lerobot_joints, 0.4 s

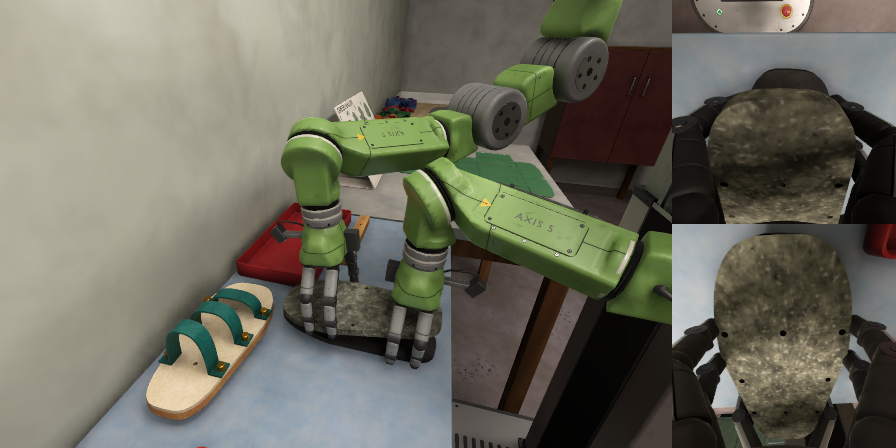R joints -41 5 49 37 144 119 -88, 409 116 832, -13 0 -99, -3 -100 0, 110, tips 19 -64 147, 18 63 147, -18 65 147, -18 -65 147. L joints -22 -36 23 111 39 -117 -31, 282 120 794, 4 -1 -100, 3 100 0, 67, tips 18 45 146, 18 -37 145, -18 -44 146, -18 51 147. Torso joints 762. Base. Camera 285 569 1224, 23 -85 -47, -96 -27 2
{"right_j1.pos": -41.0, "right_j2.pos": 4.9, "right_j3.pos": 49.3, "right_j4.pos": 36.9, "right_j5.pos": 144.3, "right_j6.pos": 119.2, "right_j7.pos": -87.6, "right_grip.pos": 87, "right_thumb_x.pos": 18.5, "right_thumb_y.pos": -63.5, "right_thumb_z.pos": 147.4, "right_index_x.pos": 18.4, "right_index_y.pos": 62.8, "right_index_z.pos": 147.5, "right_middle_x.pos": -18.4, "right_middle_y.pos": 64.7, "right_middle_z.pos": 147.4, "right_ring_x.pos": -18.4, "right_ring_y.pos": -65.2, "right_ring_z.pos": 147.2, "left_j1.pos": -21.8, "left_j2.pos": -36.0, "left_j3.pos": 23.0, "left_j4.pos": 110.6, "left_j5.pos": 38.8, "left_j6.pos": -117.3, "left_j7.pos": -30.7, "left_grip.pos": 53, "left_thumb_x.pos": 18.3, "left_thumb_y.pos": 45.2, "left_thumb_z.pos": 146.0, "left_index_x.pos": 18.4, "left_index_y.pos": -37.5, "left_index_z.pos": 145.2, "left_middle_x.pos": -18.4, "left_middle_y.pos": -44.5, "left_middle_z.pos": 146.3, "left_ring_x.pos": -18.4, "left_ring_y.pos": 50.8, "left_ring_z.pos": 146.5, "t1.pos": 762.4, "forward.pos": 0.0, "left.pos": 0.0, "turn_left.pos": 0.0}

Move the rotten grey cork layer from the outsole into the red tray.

{"right_j1.pos": -42.2, "right_j2.pos": 1.8, "right_j3.pos": 51.9, "right_j4.pos": 39.9, "right_j5.pos": 141.9, "right_j6.pos": 118.8, "right_j7.pos": -86.2, "right_grip.pos": 76, "right_thumb_x.pos": 18.3, "right_thumb_y.pos": -33.0, "right_thumb_z.pos": 148.4, "right_index_x.pos": 19.4, "right_index_y.pos": 11.9, "right_index_z.pos": 144.4, "right_middle_x.pos": -17.4, "right_middle_y.pos": 17.2, "right_middle_z.pos": 146.5, "right_ring_x.pos": -17.4, "right_ring_y.pos": -16.7, "right_ring_z.pos": 146.2, "left_j1.pos": -21.4, "left_j2.pos": -35.6, "left_j3.pos": 22.2, "left_j4.pos": 109.9, "left_j5.pos": 38.3, "left_j6.pos": -116.0, "left_j7.pos": -31.6, "left_grip.pos": 41, "left_thumb_x.pos": 18.0, "left_thumb_y.pos": 18.7, "left_thumb_z.pos": 142.0, "left_index_x.pos": 18.4, "left_index_y.pos": 0.2, "left_index_z.pos": 134.0, "left_middle_x.pos": -18.4, "left_middle_y.pos": -4.5, "left_middle_z.pos": 137.4, "left_ring_x.pos": -18.4, "left_ring_y.pos": 8.8, "left_ring_z.pos": 139.8, "t1.pos": 762.0, "forward.pos": 0.1, "left.pos": -0.2, "turn_left.pos": 0.0}
